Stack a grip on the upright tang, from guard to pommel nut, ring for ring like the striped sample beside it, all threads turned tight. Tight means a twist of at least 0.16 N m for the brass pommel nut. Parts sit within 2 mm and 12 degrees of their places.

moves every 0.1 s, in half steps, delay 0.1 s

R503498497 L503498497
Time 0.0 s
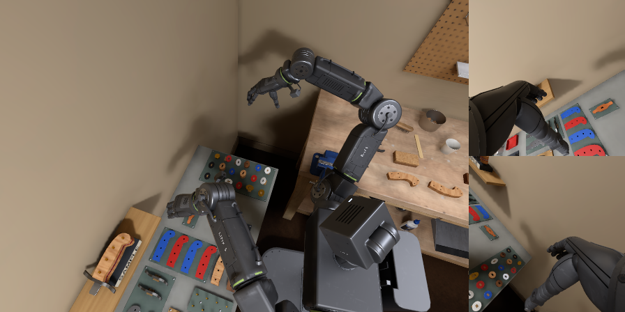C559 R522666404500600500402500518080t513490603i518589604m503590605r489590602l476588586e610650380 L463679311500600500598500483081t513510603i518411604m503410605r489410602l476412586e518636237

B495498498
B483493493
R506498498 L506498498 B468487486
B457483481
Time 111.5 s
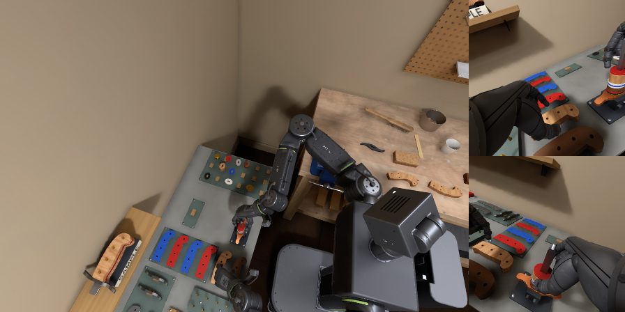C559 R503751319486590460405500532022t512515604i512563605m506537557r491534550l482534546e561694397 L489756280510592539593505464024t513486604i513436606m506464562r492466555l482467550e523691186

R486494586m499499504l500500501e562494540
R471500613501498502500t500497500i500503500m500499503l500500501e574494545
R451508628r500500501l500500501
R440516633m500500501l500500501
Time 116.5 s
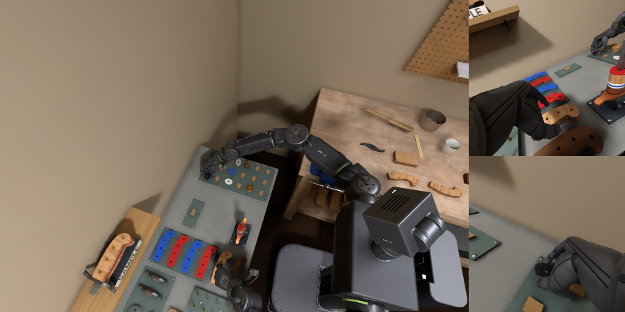C559 R463773386485591460404497528013t513521604i513557605m505537553r492534549l482534544e562709398 L489756281510592539593505464024t513486604i513436606m506464562r492466555l482467550e523691186

R559410405r500501499l500501499e534412521
R565410395e539426520
R567410388500502500500
R569414388
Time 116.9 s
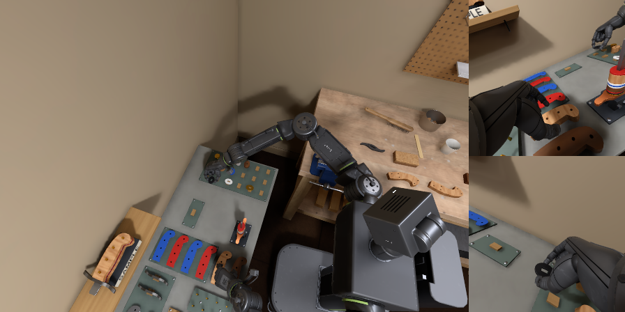C559 R470761374485591461404497529013t513521604i513557605m505537553r492535548l482535543e567694401 L490756280510592539593505464024t513486604i513436606m506464562r492466555l482467550e523691186

R570414385499502498500r499501499
R569418383499502498500
R569420383
R571424381500502500500
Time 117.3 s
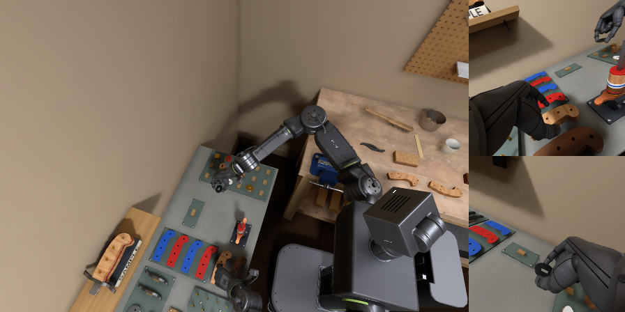C559 R480748357485591461405497530013t513521604i513557605m505537553r491535547l482535543e573688403 L490756281510592539593505464024t513486604i513436606m506464562r492466555l482467550e523691186

R571426381500502500500e489458483
R572430378
R574438378499502498500
R572448378
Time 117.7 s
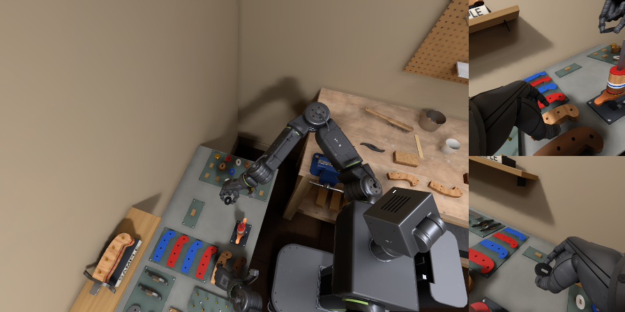C559 R491737339484591461405497532013t513521604i513557605m505537553r491536547l481535543e572682402 L490756281510592539593505464024t513486604i513436606m506464562r492466555l482467550e523691186

R565468391
R553488411e457474463
R537500443
R520502469500500500500
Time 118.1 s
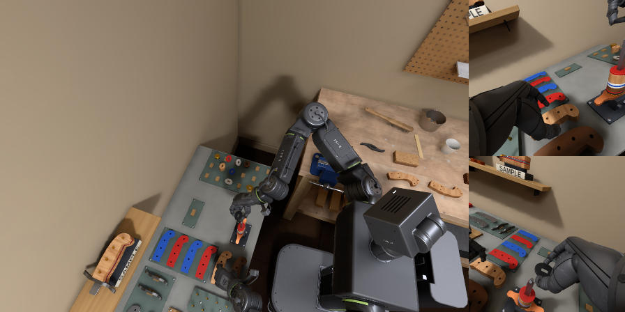C559 R501731322484591461405497532013t513521604i513557605m505537553r491536547l481535543e566677396 L490756280510592539593505464024t513486604i513436606m506464562r492466555l482467550e523691186

hold
hold
hold
hold
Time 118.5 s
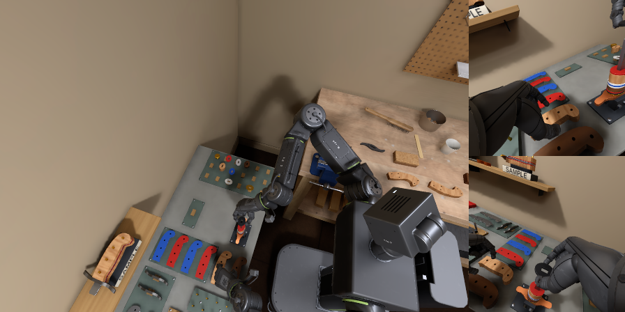C559 R503731318484591461405498533013t513521604i513557605m505537553r491536547l481535543e564675394 L490756280510592539593505464024t513486604i513436606m506464562r492466555l482467550e523691186

R502502501
R503504503
R503510503
R503514503
R502520501
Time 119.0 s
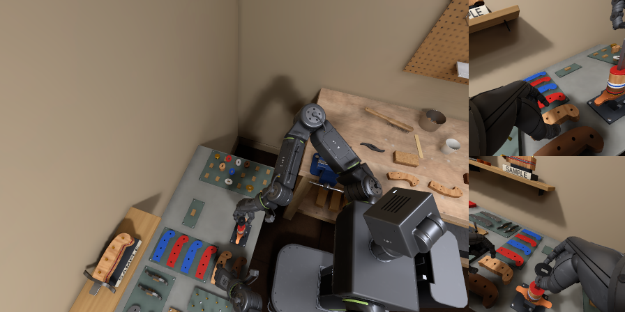C559 R503732318484591461405497532013t513521604i513557605m505537553r491536547l481535543e564676394 L490756280510592539593505464024t513486604i513436606m506464562r492466555l482467550e523691186

R502526499
R502532499
R502542499
R502556501
